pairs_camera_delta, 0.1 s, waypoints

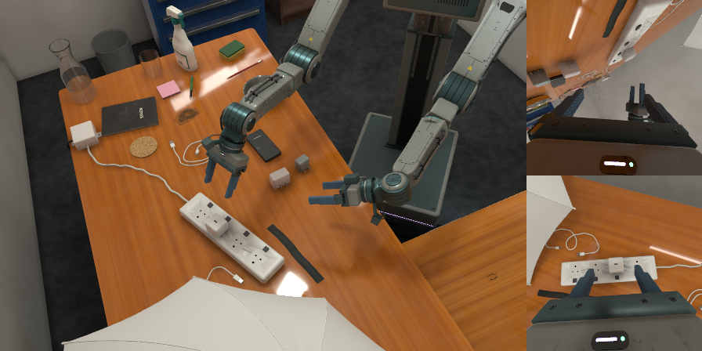R -124 29 1338, -29 85 45, -73 -50 47, 73. L 159 48 1340, -89 6 45, -42 31 -86, 110. Camera 1282, -9 -60 -79

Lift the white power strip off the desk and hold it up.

R: position x=+4 y=+22 z=+29 rotation rx=+0.2 ry=+0.0 rz=-0.2 | L: position x=+4 y=+22 z=+29 rotation rx=-0.1 ry=-0.1 rz=+0.1
